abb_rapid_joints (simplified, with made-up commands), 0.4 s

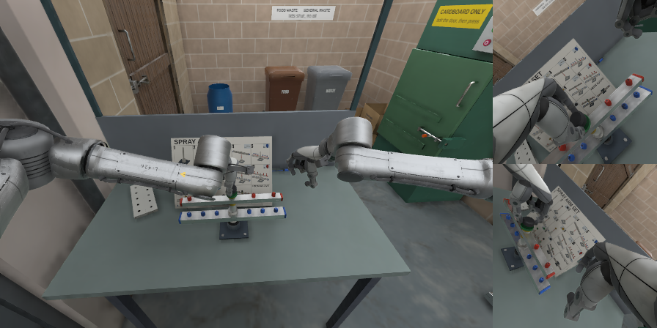R joints 62 70 -64 124 58 -57 47, 627 -210 244, 1 1 -100, 88 47 1, 29, tips 15 19 122, 17 81 123, 7 47 80, -11 43 71. L joints 85 43 -91 116 46 -70 93, 637 13 213, -1 1 -100, -98 18 1, 16, tips 15 -26 134, 16 -70 135, 7 -48 75, -11 -44 66. Torso joints 785. Base. Head -4 37. Camera 144 -6 678, 80 -5 -60, -6 -100 0
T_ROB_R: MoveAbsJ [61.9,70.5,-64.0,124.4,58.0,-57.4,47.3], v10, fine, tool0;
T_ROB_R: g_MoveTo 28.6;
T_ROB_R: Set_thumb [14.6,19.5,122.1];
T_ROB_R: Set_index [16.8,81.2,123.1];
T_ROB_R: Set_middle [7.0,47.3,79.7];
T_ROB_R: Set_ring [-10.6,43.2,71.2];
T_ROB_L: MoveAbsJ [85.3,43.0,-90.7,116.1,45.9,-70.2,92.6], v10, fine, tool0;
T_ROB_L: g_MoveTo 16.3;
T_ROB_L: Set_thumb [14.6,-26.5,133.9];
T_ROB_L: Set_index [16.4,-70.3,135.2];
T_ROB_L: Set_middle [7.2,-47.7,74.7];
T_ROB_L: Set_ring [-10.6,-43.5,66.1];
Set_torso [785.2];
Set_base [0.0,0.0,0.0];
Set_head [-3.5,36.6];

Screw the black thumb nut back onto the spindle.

T_ROB_R: MoveAbsJ [62.3,70.7,-63.8,124.5,58.6,-57.7,47.2], v10, fine, tool0;
T_ROB_R: g_MoveTo 29.2;
T_ROB_R: Set_thumb [15.0,19.5,122.1];
T_ROB_R: Set_index [16.9,80.7,123.0];
T_ROB_R: Set_middle [7.0,47.3,79.5];
T_ROB_R: Set_ring [-10.6,43.1,71.2];
T_ROB_L: MoveAbsJ [91.0,49.4,-96.8,111.9,67.6,-35.1,38.6], v80, fine, tool0;
T_ROB_L: g_MoveTo 1.3;
T_ROB_L: Set_thumb [15.5,-42.9,130.0];
T_ROB_L: Set_index [18.8,-52.4,130.3];
T_ROB_L: Set_middle [7.3,-47.7,69.7];
T_ROB_L: Set_ring [-10.7,-44.8,61.1];
Set_torso [780.2];
Set_base [0.0,-0.1,0.0];
